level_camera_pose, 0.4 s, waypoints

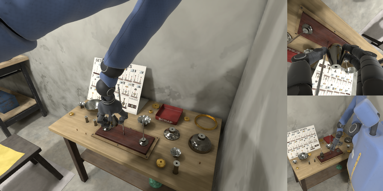R -171 574 638, -4 96 28, -100 -2 -9, 47, tips 0 -35 176, 15 32 178, -15 37 178. Base. Camera 1493, -1 54 84, 100 2 0
R457644409496596528400498491047t500500500i500500500m500500500 B500500500

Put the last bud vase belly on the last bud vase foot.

R485632408502596528402497517032t500511497i500492498m500490498
